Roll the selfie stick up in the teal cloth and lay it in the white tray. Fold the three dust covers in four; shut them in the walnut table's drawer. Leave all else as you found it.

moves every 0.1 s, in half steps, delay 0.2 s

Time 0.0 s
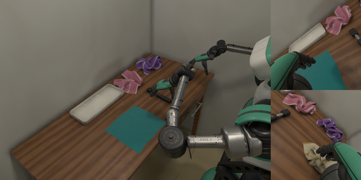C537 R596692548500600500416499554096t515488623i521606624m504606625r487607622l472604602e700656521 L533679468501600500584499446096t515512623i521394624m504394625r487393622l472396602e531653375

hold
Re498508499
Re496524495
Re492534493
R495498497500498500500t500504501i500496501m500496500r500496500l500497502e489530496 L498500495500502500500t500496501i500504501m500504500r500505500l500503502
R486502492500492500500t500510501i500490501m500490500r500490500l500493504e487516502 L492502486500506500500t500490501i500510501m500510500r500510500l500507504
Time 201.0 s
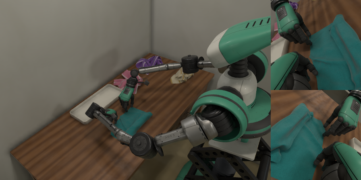C537 R483722494504600497442500418022t515521624i515572625m506544574r490540566l478539559e574661520 L462724459509599494461498408021t515478624i515428625m506457574r490460566l478461560e505671384

R501508498 L502510501
R501506498 L500508500
R500506500 L501506498
R500506500 Lt500501500
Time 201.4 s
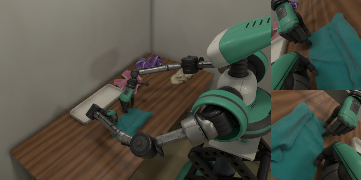C537 R483724494504600497442500418022t515521624i515572625m506544574r490540566l478539559e574662519 L462726459509599495461499408021t515478624i516428625m506457574r490460566l478461560e505671385

Ri499500500 Li499499500
L500504500
hold
Ri500501500 Lt500501501
hold
Rt501501500
Rt501505500i500496500 Lt500495500i500504500
R498504499 L502506501t500494500
L501506503i500505500
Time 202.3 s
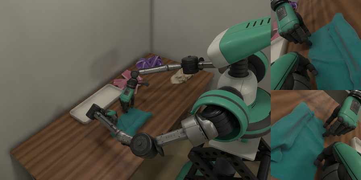C537 R483724494504600497442500418022t515521624i515572625m506544574r490540566l478539559e574662519 L462726459509599495461498408021t515478625i515428625m506457574r490460566l478461560e505671385

R498504499t500504500i500496500 L501504503498500499500t500494500i500505500
R497504496t500504500i500496500 L503504504t499494500i500505500
Ri500496500 L502506505t499495500i500505500
R499504497t500504500i500496500 L503504504t500495500i501505500
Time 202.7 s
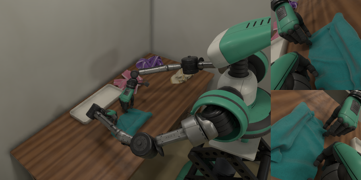C537 R483724493504600497442500418016t515526624i515569625m506544574r490540566l478539559e574662519 L463726460509599494461498408014t515473625i515433625m506457574r490460566l478461560e505671385

R497504496t500504500i500495500 L503504504t500494499i501505500
Ri500495500 L503506504t500494499i500505500
R498506499t500504500i501495500 L503504504t500494500i500505500
R498506499t500504500i501495500 L503504504i501505500
